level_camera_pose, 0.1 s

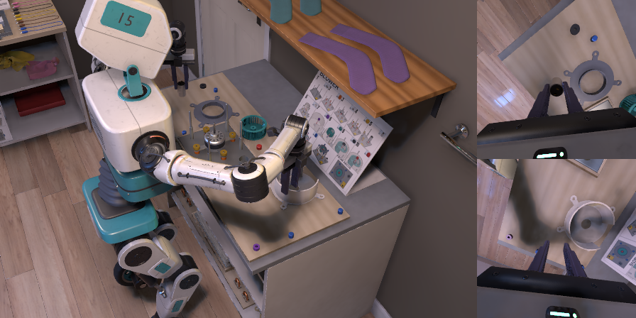R 173 1197 1125, 0 100 0, 72 0 69, 37. L -236 1216 1724, 0 100 0, 100 0 2, 33. Base. Camera 2142, 0 69 72, 100 0 0
R543799531500600500572500569037 L441804681500600500600500502033 B500500500

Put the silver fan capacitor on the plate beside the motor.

L448800671500600500599500513024
